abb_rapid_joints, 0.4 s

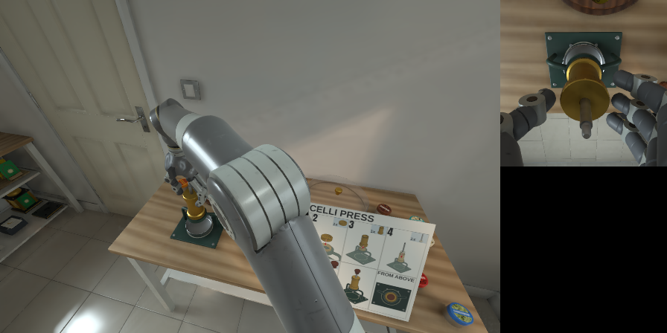R joints -56 31 -15 73 -20 91 113, 488 450 206, 0 -1 -100, -14 -99 1, 70, tips 0 -47 176, 30 43 178, 0 46 178, -30 43 178. Torso joints 621. Base. Camera 25 170 722, 77 12 -62, 15 -99 0
MoveAbsJ [-55.9,31.2,-14.6,73.4,-19.6,91.5,112.6], vmax, fine, tool0;
g_MoveTo 69.7;
Set_thumb [0.0,-47.1,175.8];
Set_index [30.3,43.2,178.1];
Set_middle [0.0,45.8,178.3];
Set_ring [-30.3,42.9,178.0];
Set_torso [621.0];
Set_base [0.0,0.0,0.0];

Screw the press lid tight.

MoveAbsJ [-49.6,30.7,-4.9,73.4,-24.6,91.4,67.9], vmax, fine, tool0;
g_MoveTo 68.3;
Set_thumb [0.0,-47.0,175.9];
Set_index [30.3,44.1,178.2];
Set_middle [0.0,44.9,178.3];
Set_ring [-30.3,43.9,178.1];
Set_base [0.1,0.0,0.0];
